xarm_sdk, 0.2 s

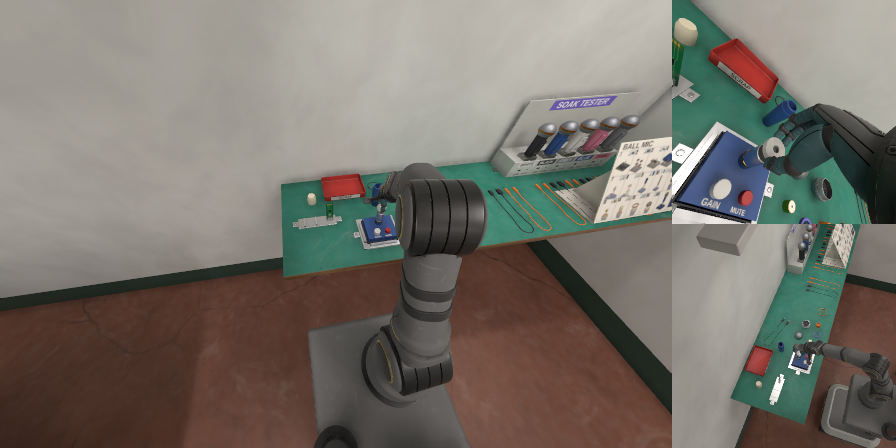R 516 -113 904, 1 -4 -100, 97 -24 2, 25, tips 13 17 105, 21 55 105, 5 55 105. Base. Camera 15 145 1470, 62 -12 -78, -18 -98 0
arm.set_servo_cartesian([516.2, -112.8, 903.5, 178.9, 1.9, 75.9])
arm.set_gripper_position(265)
arm.move_thumb(13.0, 17.0, 104.7)
arm.move_index(20.5, 54.8, 105.1)
arm.move_middle(4.9, 54.5, 105.3)
base.move(0.0, 0.0, 0.0)

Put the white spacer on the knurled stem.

arm.set_servo_cartesian([515.7, -113.4, 893.4, 178.9, 1.9, 75.9])
arm.set_gripper_position(109)
arm.move_thumb(14.3, 23.1, 103.7)
arm.move_index(19.5, 51.9, 104.7)
arm.move_middle(4.9, 52.2, 104.7)
base.move(0.0, -0.1, 0.0)
